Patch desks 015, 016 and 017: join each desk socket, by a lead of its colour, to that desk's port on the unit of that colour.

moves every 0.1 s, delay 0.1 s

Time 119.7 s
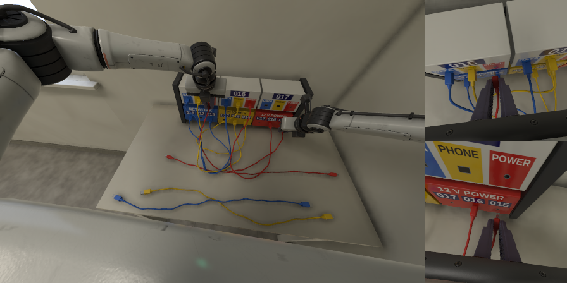C554 R584627361507583556599500488013e616533270 L497600371505590543599500489013e427521311

hold
hold
hold
R500499503 L501500504500501499500
R501499506 L502501507
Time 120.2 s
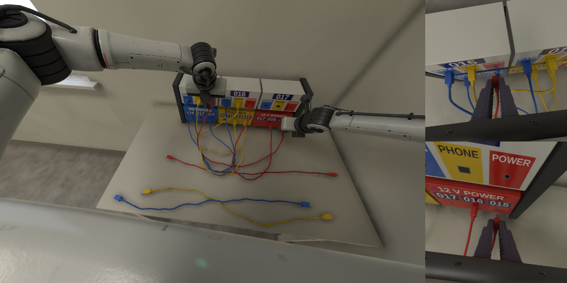C554 R584627361507583556599500488013e616533270 L497600371505590543599500488013e427521311

R501500507 L502501508
R501500507 L502500506
R501500506 L501499506501500500500
R501500506 L501500507
R501500507 L501500508
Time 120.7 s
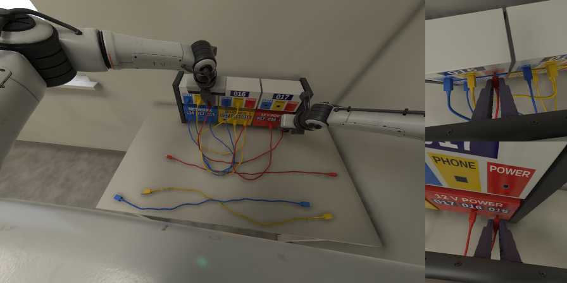C554 R584627364507583556599500488013e615533272 L498600374506590543599499488013e429522312

R501500509 L501500509
R502500511 L501500513
R502500514 L502500515
R502500513 L502500515
R502499509 L501500511
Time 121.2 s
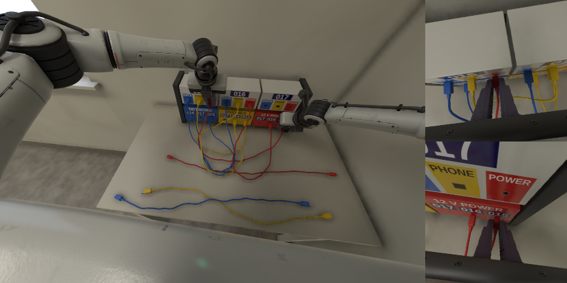C554 R585627367507584554599500488013e613534275 L498600377505591541599500488013e431523313

R501500504 L501500505
R500500499 L500500500
R500500498 L500500499
hold
R500499499
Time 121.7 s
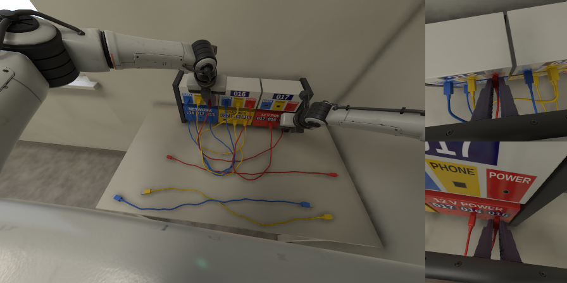C554 R584627366507583556599500488013e614534272 L498600376506590544599500488013e430522312

hold
R500499499500500500514 L500499500500500500514
hold
hold
L500500499
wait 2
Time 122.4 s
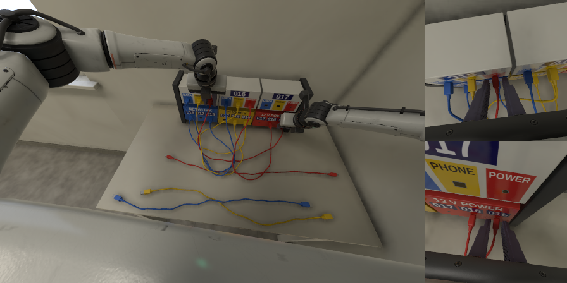C554 R584627366507583556599500488027e614534272 L498600376506590544599499488027e430522312

R500500499 L499499500
R500494495500501500500e502492498 L499493497
R499487491500503500500 L499486493500498500500
R498481488500504500500 L496482489500496500500
R497480486500505500500 L491483488500494500500
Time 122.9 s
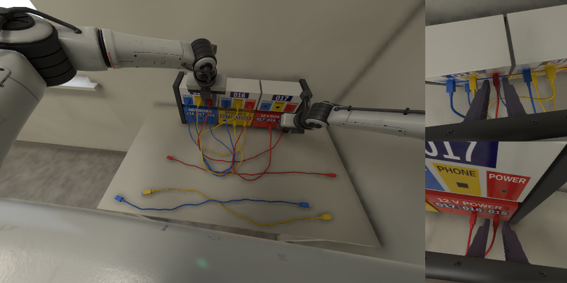C554 R584625364508582556599500486027e615533271 L498598374505590544599499489027e429521312

R494477487500510500500 L484488488500489500500
R491476486500515499500 L478494488500485500500
R489476486500517499500 L475498487499483500500
R490476486500518500500e489487510 L474498488499482500500
R490477486499518500500 L474498488500482501500
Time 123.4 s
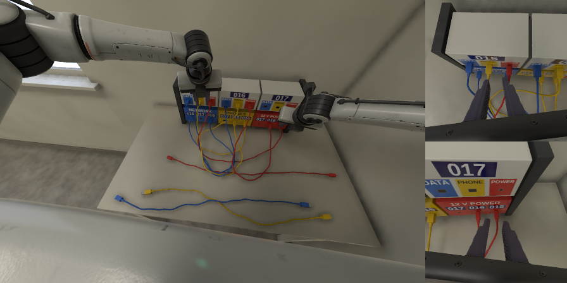C554 R580612356520582553594500465027e615528271 L488593367496590544599499512027e423516310

R490476486499518500500 L474499487500483501500
R490476486500518500500 L475498488500483500500
R490477486500517500500 L475498488499483500500
R491479488500516500500 L477499488499484500500e494494497
R492481489500514500500 L479499489500485500500
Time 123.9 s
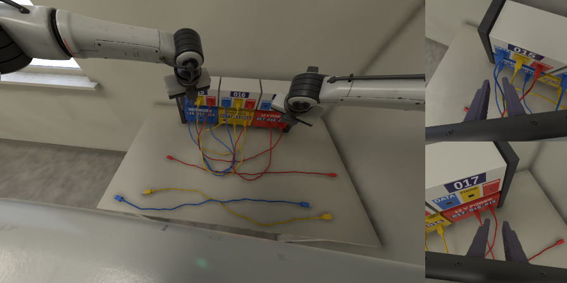C554 R575599348537582543576500435027e608521277 L474591361481590540590499544027e418514308

R494484490500512500500 L482499492500488500500
R494486492500510500500 L486499493499491500500
R497492496 L492499496499494500500
R499498499 L498500499500498500500
R501501500499500500500
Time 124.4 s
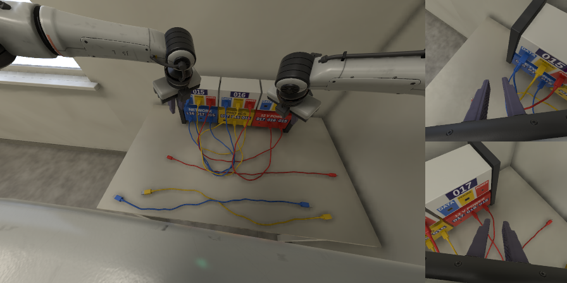C554 R571591343544582535562500421027e603517280 L465591356474590535579500561027e415513307

hold
hold
B500500499
B497500490
B492500473
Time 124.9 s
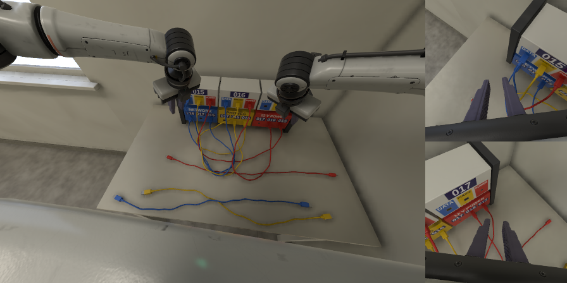C554 R572591343545583535562500421027e603517281 L465591356474590534579499561027e415513306

L501499500 B487501456
R502499498501501500500 L502499499 B484501445
B483501441
R501500500500500500500 L501500500 B484500446
R500500500 B487500457
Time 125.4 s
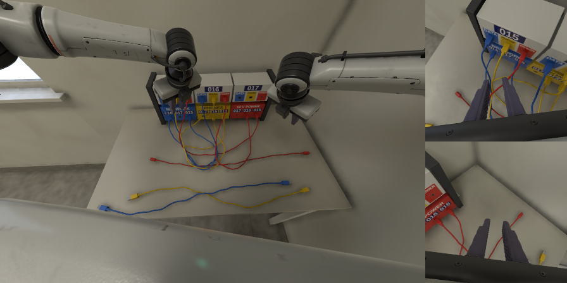C554 R572591343545582535561500421027e603517280 L466591356474590534579500561027e415513307

L499500500 B493500474
R498500501
R497501502 L497501501
hold
hold
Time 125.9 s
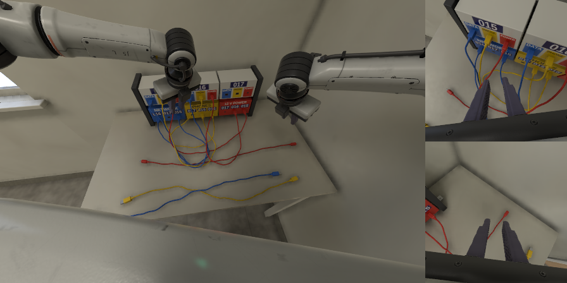C554 R571591343545582535561500421027e603517280 L465591356474590534579500561027e415513307

hold
hold
hold
R503505501500502500500 L492500494501496501500
R507510501500504500500 L483500487502492501500
R509514502500505500500 L477500482502489502500
